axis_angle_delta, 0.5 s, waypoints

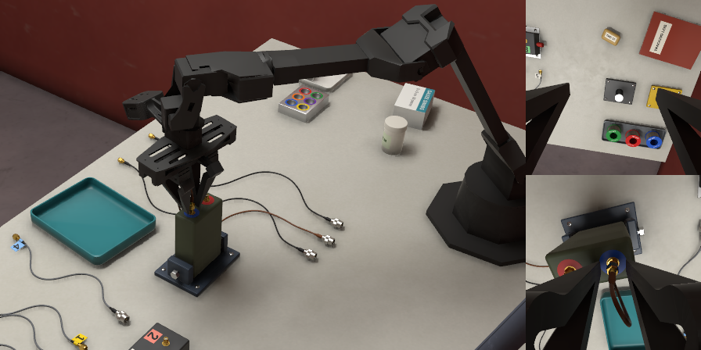R 425 -107 955, -1 -2 -100, 25 97 -2, 19. L 397 470 1119, -3 -7 -100, 1 100 -7, 66. Camera -73 715 1734, 34 -72 -60, -88 -47 6

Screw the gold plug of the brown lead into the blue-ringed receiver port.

right position: -0.1 0.3 0.0; rotation: 0.02 0.01 1.00 64.0
left rotation: 0.90 -0.09 -0.43 0.1
